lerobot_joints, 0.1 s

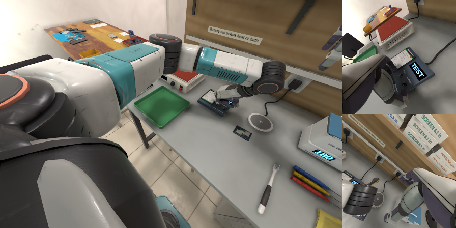R joints 112 27 -81 100 -108 93 -109, 558 -18 327, 0 0 -100, 100 0 0, 93, tips 15 -10 122, 21 103 119, 4 105 123, -13 105 119, -28 101 98. L joints 86 27 -91 91 61 -110 156, 565 134 50, 14 -11 -98, 0 -99 11, 33, tips 15 -12 110, 15 -84 111, 6 -36 87, -8 -31 78, -18 -32 70. Torso joints 344. Camera 115 53 445, 45 44 -78, 70 -72 0
{"right_j1.pos": 112.1, "right_j2.pos": 26.7, "right_j3.pos": -80.7, "right_j4.pos": 99.9, "right_j5.pos": -107.8, "right_j6.pos": 93.0, "right_j7.pos": -108.8, "right_grip.pos": 100, "right_thumb_x.pos": 14.8, "right_thumb_y.pos": -9.7, "right_thumb_z.pos": 122.0, "right_index_x.pos": 21.3, "right_index_y.pos": 103.4, "right_index_z.pos": 119.1, "right_middle_x.pos": 3.9, "right_middle_y.pos": 105.1, "right_middle_z.pos": 122.9, "right_ring_x.pos": -12.6, "right_ring_y.pos": 105.4, "right_ring_z.pos": 119.5, "right_little_x.pos": -28.4, "right_little_y.pos": 101.5, "right_little_z.pos": 98.4, "left_j1.pos": 85.5, "left_j2.pos": 26.7, "left_j3.pos": -91.3, "left_j4.pos": 91.4, "left_j5.pos": 61.4, "left_j6.pos": -109.6, "left_j7.pos": 155.7, "left_grip.pos": 35, "left_thumb_x.pos": 14.8, "left_thumb_y.pos": -12.0, "left_thumb_z.pos": 110.2, "left_index_x.pos": 14.9, "left_index_y.pos": -83.6, "left_index_z.pos": 111.1, "left_middle_x.pos": 6.5, "left_middle_y.pos": -36.0, "left_middle_z.pos": 86.8, "left_ring_x.pos": -8.3, "left_ring_y.pos": -31.1, "left_ring_z.pos": 78.3, "left_little_x.pos": -18.0, "left_little_y.pos": -32.4, "left_little_z.pos": 70.2, "t1.pos": 343.5}

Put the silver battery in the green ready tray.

{"right_j1.pos": 112.0, "right_j2.pos": 26.7, "right_j3.pos": -80.7, "right_j4.pos": 99.9, "right_j5.pos": -107.8, "right_j6.pos": 92.9, "right_j7.pos": -108.8, "right_grip.pos": 100, "right_thumb_x.pos": 14.8, "right_thumb_y.pos": -9.7, "right_thumb_z.pos": 122.0, "right_index_x.pos": 21.3, "right_index_y.pos": 103.4, "right_index_z.pos": 119.1, "right_middle_x.pos": 3.9, "right_middle_y.pos": 105.1, "right_middle_z.pos": 122.9, "right_ring_x.pos": -12.6, "right_ring_y.pos": 105.3, "right_ring_z.pos": 119.5, "right_little_x.pos": -28.4, "right_little_y.pos": 101.5, "right_little_z.pos": 98.4, "left_j1.pos": 87.1, "left_j2.pos": 29.1, "left_j3.pos": -93.2, "left_j4.pos": 90.7, "left_j5.pos": 61.1, "left_j6.pos": -108.3, "left_j7.pos": 153.1, "left_grip.pos": 36, "left_thumb_x.pos": 14.8, "left_thumb_y.pos": -11.8, "left_thumb_z.pos": 110.2, "left_index_x.pos": 14.9, "left_index_y.pos": -83.2, "left_index_z.pos": 111.3, "left_middle_x.pos": 5.7, "left_middle_y.pos": -36.0, "left_middle_z.pos": 86.4, "left_ring_x.pos": -9.0, "left_ring_y.pos": -31.2, "left_ring_z.pos": 77.4, "left_little_x.pos": -17.7, "left_little_y.pos": -32.6, "left_little_z.pos": 70.7, "t1.pos": 343.6}
